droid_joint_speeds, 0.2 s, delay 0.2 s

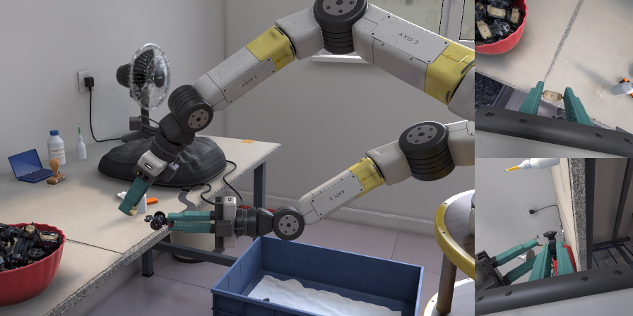R joints -34 111 54 41 120 32 74, 558 629 52, 37 93 0, 0 1 -100, 12. L joints 14 60 -59 85 84 30 131, 565 722 110, 31 46 -83, 84 -55 1, 39. Camera -427 851 507, 89 -34 -29, -36 -93 0

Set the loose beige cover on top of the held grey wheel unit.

[0.00, 0.00, 0.00, 0.00, 0.00, 0.00, 0.00, 0.92, -0.31, 0.09, -0.13, 0.19, -0.11, -0.08, 0.53, 0.68]
